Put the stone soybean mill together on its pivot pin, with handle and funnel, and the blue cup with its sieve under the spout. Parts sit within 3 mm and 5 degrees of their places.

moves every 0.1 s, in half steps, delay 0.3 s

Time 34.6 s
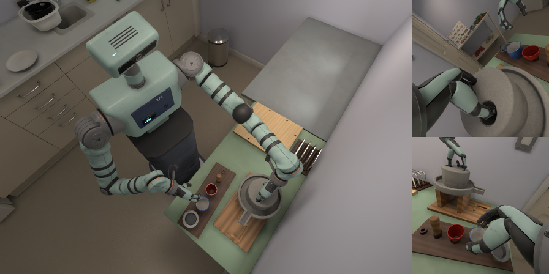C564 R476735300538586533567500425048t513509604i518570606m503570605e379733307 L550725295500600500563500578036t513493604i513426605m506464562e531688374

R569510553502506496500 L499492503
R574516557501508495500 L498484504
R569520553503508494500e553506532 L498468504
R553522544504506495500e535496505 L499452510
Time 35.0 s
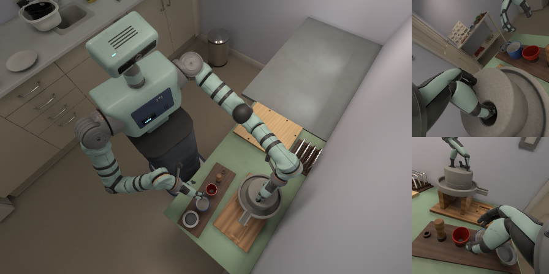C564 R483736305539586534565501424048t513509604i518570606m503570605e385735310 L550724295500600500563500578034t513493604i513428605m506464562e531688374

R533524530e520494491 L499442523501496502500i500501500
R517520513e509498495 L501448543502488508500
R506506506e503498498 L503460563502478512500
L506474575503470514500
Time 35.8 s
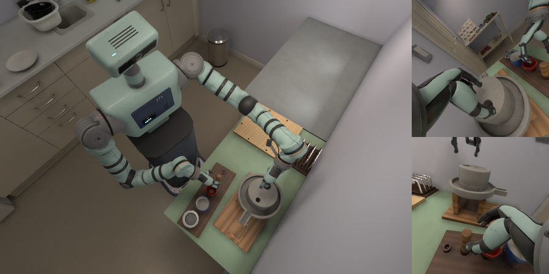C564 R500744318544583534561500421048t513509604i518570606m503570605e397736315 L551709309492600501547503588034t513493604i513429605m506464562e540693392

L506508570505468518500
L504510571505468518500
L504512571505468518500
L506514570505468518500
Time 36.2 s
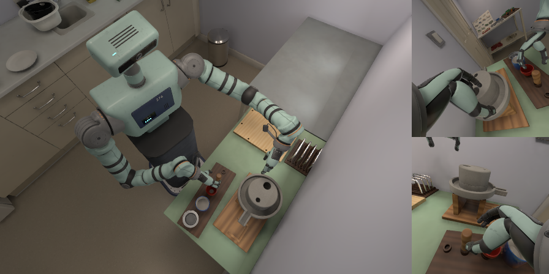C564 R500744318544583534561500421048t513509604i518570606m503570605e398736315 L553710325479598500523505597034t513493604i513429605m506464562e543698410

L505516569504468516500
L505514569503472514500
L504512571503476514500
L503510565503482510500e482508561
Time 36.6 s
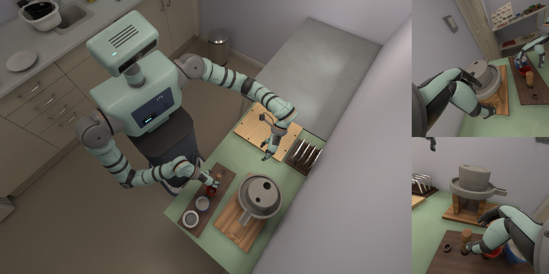C564 R500743318544583534561500421048t513509604i518570606m503570605e398736315 L554713338469595497501504600034t513493604i513429605m506464562e542700424

L501504550503490505500
L501500530
hold
L497498502
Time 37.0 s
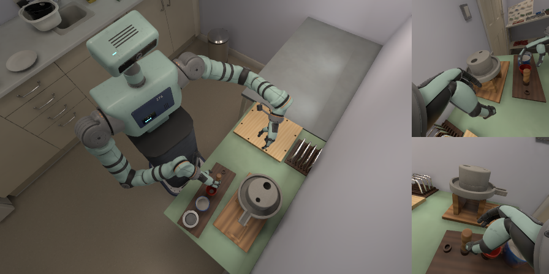C564 R500744318543583534561500421048t513509604i518570606m503570605e398736315 L555716355461592492481501598034t513493604i513429605m506464562e538703443

L496496500500500500500
hold
L498496501
hold
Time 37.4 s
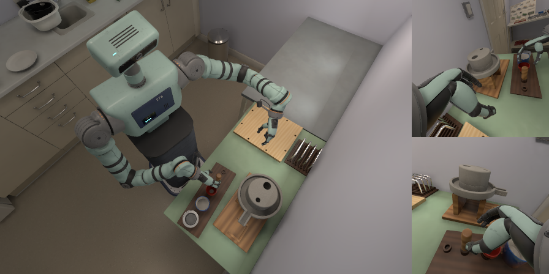C564 R500744318544583534561500421048t513509604i518570606m503570605e398736315 L555716357460591492480500598034t513493604i513429605m506464562e537702444

hold
hold
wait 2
R496496498 L496498498
hold
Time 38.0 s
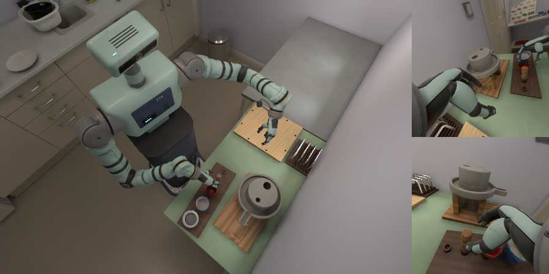C564 R500744318543583534561500421048t513509604i518570606m503570605e398736315 L555716357460591492480500598034t513493604i513429605m506464562e537702444

hold
hold
R503512505499502498500t500505500i500496500m500495500
R508524509
R510526510i500495500e503494489
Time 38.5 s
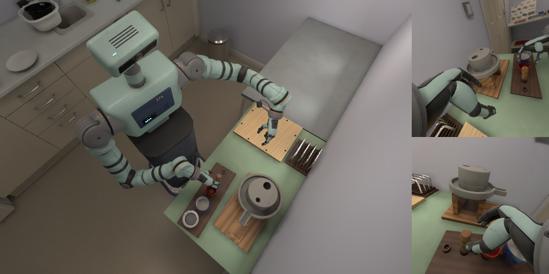C564 R500743317544583534561500421048t513509604i518570606m503570605e398736315 L555716357460591492480500598034t513493604i513429605m506464562e538702444

R513526511t500505500e507488475
R512524509t501514498i500491499m500495499e508492486
R509520508t499500500i500499500m500499500
R503510505t500496500
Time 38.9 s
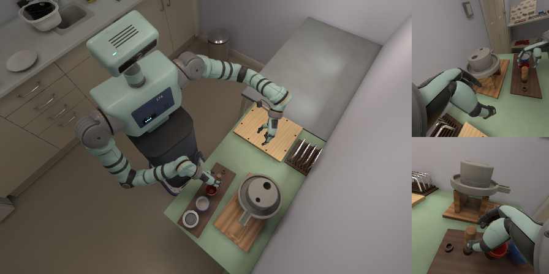C564 R503750320544583533560500420038t513514605i518565606m503565605e398735313 L555716357460591492480500598034t513493604i513429605m506464562e537702444

hold
Rt500497500
hold
hold
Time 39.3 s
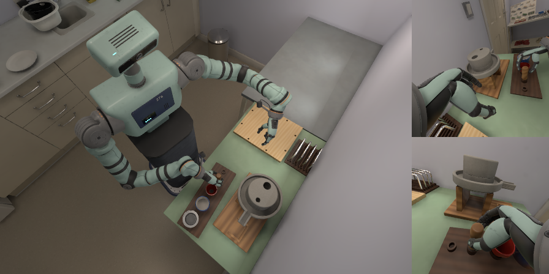C564 R505753321544583533560500420034t513516604i518563606m503563605e399735314 L555716357460591492480500598034t513493604i513429605m506464562e537702444

hold
hold
Rt500502500i500497500m500498500
Rt500505500i500494500m500495500
Ri500494500m500495500
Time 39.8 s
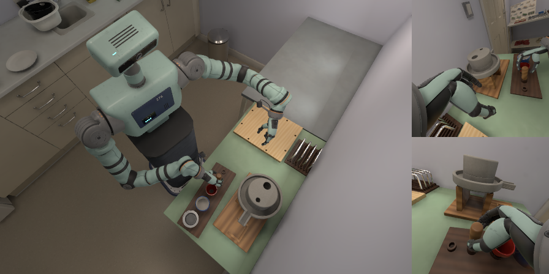C564 R505753321544583533560500420037t513515604i518563606m503564605e399735314 L555716357460591492480500598034t513493604i513429605m506464562e537702444

Rt500504500i500493500m500495500
Rt500504500i500493500m500495500
Ri500493500m500495500
Rt500499500i500499499m500495500
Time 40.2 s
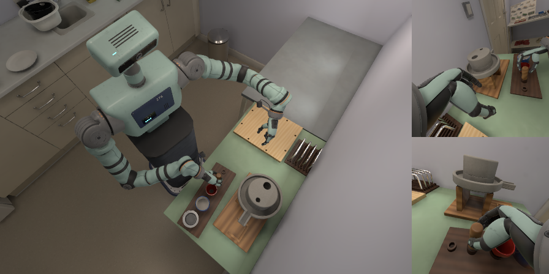C564 R505753321544583533560500420026t513519604i518557606m503558605e399735314 L555716357460591492480500598034t513493604i513429605m506464562e537702444

Rm500495500
R498498501t500502500i500498499m500499500
Rt500508499i500493499m500500499
Rt501513497i499490498m500498498
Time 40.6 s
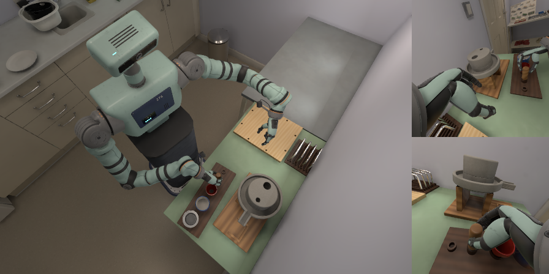C564 R505753321544583533560500420024t513517605i518555605m503553606e399735314 L555716357460591492480500598034t513493604i513429605m506464562e537702444

hold
Rm500497499
Ri500490497
Rt501512498
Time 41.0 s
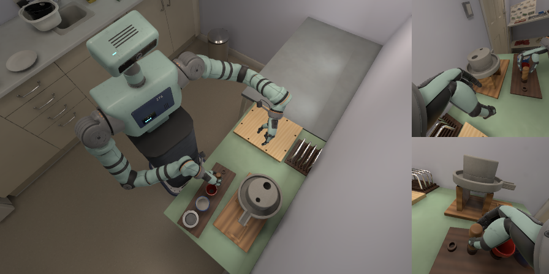C564 R505753321544583533560500420022t513519604i518553606m503553605e399735314 L555716357460591492480500598034t513493604i513429605m506464562e537702444

hold
hold
R497480499
R497464499t502513497i499490497
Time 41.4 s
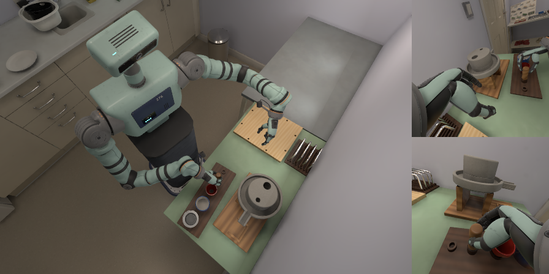C564 R505753321544583533560500420021t512519604i518553606m503553605e399735314 L555716357460591492480500598034t513493604i513429605m506464562e537702444

R499454498
R501446497i499489497m500497499e521486476
R510428490t502514497e536474459
R520412482e550462451
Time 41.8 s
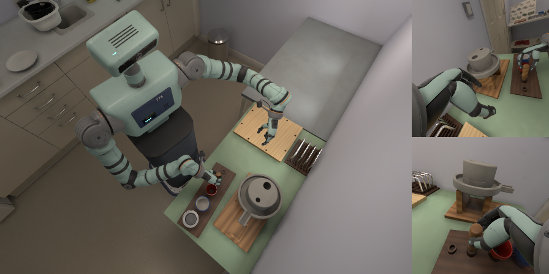C564 R505748321544583533560500420021t512519605i518553606m503553605e400735314 L555716357460591492480500598034t513493604i513429605m506464562e537702444

R527402475500502500500i499489496e559452450
R532402471i499488496e564450459
R535404469500504500500t502515496e563438453
R538406465499504498500e560432456
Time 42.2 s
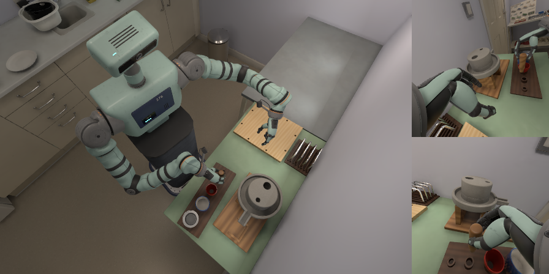C564 R508732318544583533560500420021t512519605i518553606m503553605e407729306 L555716357460591492480500598034t513493604i513429605m506464562e537702444

R542408460e559436471
R545412458499502498500e558434476
R549418456500504500500e551422469
R555426450500504500500e544416468
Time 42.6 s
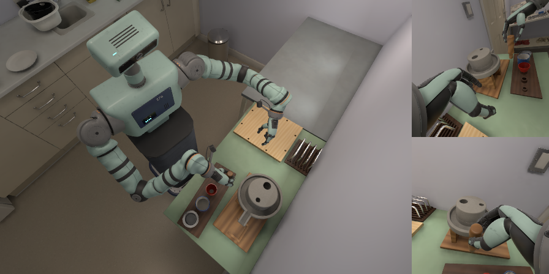C564 R517711310545583532558499419021t512519604i518553606m503553605e421716297 L555716357460591492480500598034t513493604i513429605m506464562e537702444

R561440442499504498500e543424482
R566456437e541434495
R561484442e532446500
R555512450498502497500e521456497
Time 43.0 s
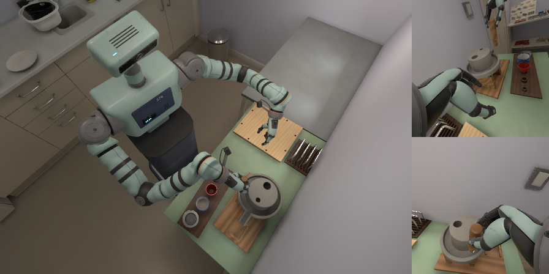C564 R530695300545583531557500418021t512520604i518553606m503553605e433700291 L555716357460591492480500598034t513493604i513429605m506464562e537702444

R535526464498504497500e511476499
R514530480
R503518494
hold
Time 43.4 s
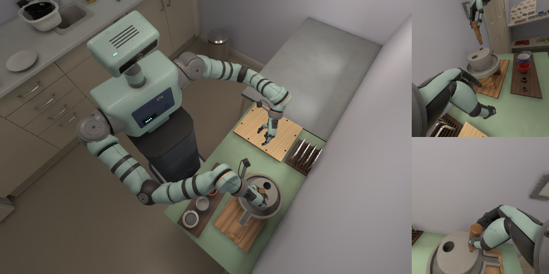C564 R544695287546583530555500417021t512520604i518553606m503553605e440686290 L555717357460591492480500598034t513493604i513429605m506464562e537702444

R496498500
R496498500
hold
hold
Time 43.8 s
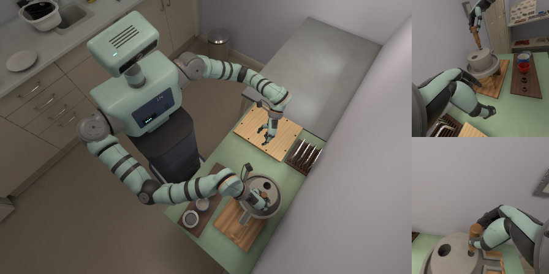C564 R545697286547583530555499416021t512520604i518553606m503553605e440687290 L555716357460591492480500598034t513493604i513429605m506464562e537702444

R496504500504500502500
R496510500507500505500
R497516499506500503500
R497520499504500502500
R496520500t503515497i498487496
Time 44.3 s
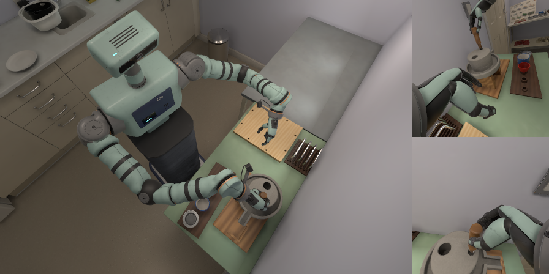C564 R544699286545583532555502416021t512520604i518553606m503553605e440687290 L555716357460591492480500598034t513493604i513429605m506464562e537702444

R496520500
R496520500
R496518500
R496510500
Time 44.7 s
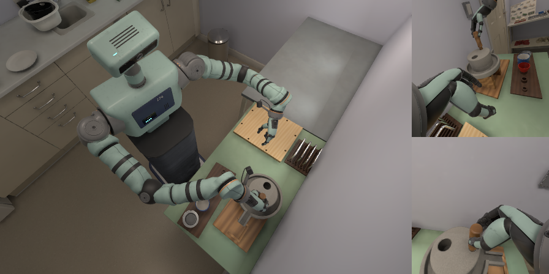C564 R545704286544583533555504416021t513519605i517553606m503553605e440689291 L555716357460591492480500598034t513493604i513429605m506464562e537702444

hold
hold
Rt501508499i500493498m500499500
R498500501t499500500i500499500m500499500
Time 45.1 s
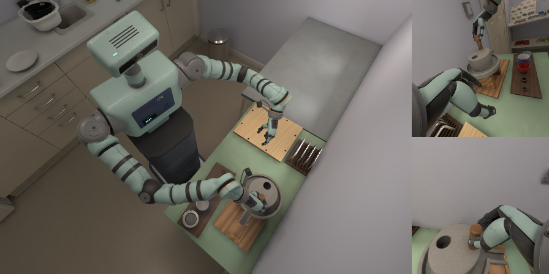C564 R544707286545583533555504416021t513519605i517553606m503553605e439691291 L555716357460591492480500598034t513493604i513429605m506464562e537702444

Rt500499500i500501500m500501500
R496500500t500499500i500502500m500502500
Rt500498500i500502500m500503500
Rt500498500i500503500m500503500
Rt500493499i500511499m500509500
